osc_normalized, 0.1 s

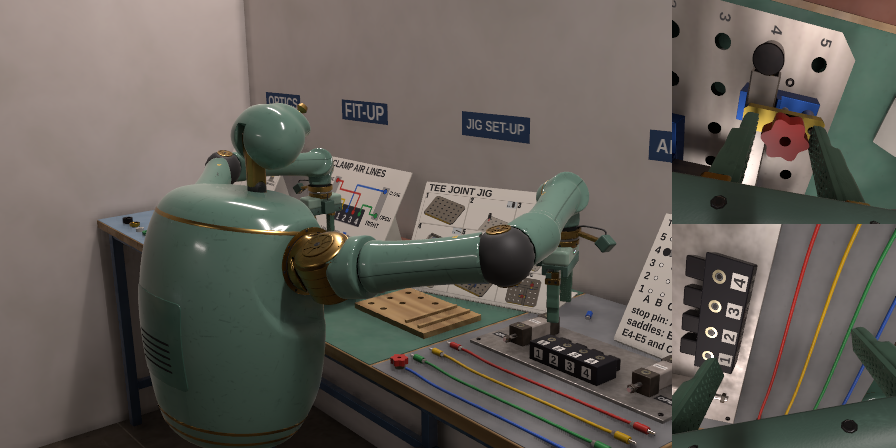R 480 -425 172, 0 -1 -100, -89 -45 1, 110. L 569 457 115, 0 0 -100, 100 -4 0, 44. Base. Camera -697 -1320 707, 58 78 -25, 80 -60 -4

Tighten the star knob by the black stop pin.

[0.000, 0.000, 0.000, 0.000, 0.000, 0.000, -1.00, 0.002, 0.000, 0.004, 0.001, -0.010, 0.240, 0.21, 0.000, 0.000, 0.000]
